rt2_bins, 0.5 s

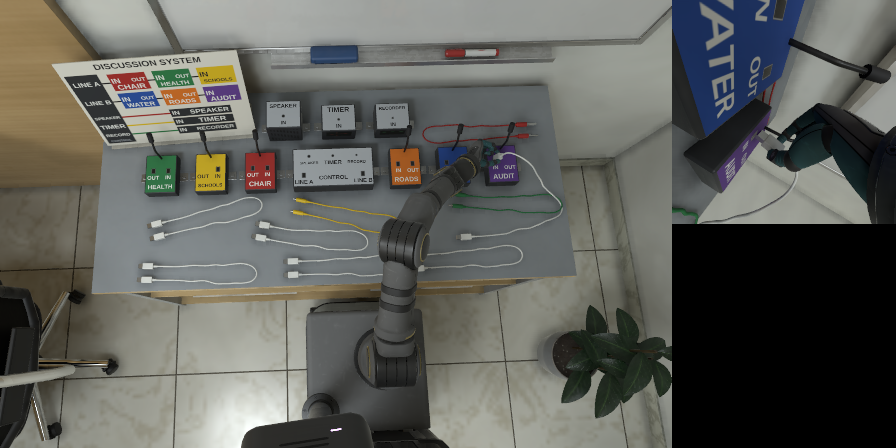R 573 -335 73, -3 -90 -44, 100 -2 -2, 5, tips 15 26 104, 13 52 105, 5 37 55. Base. Camera 113 136 1280, 23 -2 -97, -4 -100 2

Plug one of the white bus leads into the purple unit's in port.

0 128 129 128 120 125 128 255 128 128 128 128 128 128 128 128 128 128 128 128
